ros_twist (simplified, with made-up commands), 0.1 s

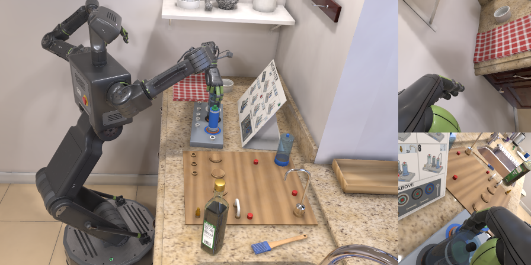R 501 -180 157, 0 0 -100, -28 -96 0, 54, tips 14 11 124, 24 80 125, 6 80 126, -10 43 56, -22 42 51. L 260 405 250, 0 -1 -100, -100 0 0, 96, tips 15 12 123, 21 -106 124, 4 -106 125, -13 -107 122, -28 -104 102. Base. Camera -466 -1403 1022, 48 67 -57, 83 -55 7

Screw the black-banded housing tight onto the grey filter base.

right_twist: {linear: {x: -0.002, y: 0.008, z: 0.004}, angular: {x: -0.05, y: 0.01, z: 0.89}}
right_gripper: {position: 0.060}
right_thumb: {thumb_x: -0.005, thumb_y: -0.029, thumb_z: -0.001}
right_index: {index_x: 0.001, index_y: 0.025, index_z: -0.002}
right_middle: {middle_x: -0.001, middle_y: 0.016, middle_z: 0.001}
right_ring: {ring_x: 0.000, ring_y: 0.000, ring_z: 0.000}
right_little: {little_x: 0.000, little_y: 0.000, little_z: 0.000}
left_twist: {linear: {x: 0.000, y: 0.000, z: 0.000}, angular: {x: 0.00, y: 0.00, z: 0.00}}
left_gripper: {position: 0.096}
left_thumb: {thumb_x: 0.000, thumb_y: 0.000, thumb_z: 0.000}
left_index: {index_x: 0.000, index_y: 0.000, index_z: 0.000}
left_middle: {middle_x: 0.000, middle_y: 0.000, middle_z: 0.000}
left_ring: {ring_x: 0.000, ring_y: 0.000, ring_z: 0.000}
left_little: {little_x: 0.000, little_y: 0.000, little_z: 0.000}
cmd_vel: {linear: {x: 0.000, y: 0.000}, angular: {z: 0.00}}
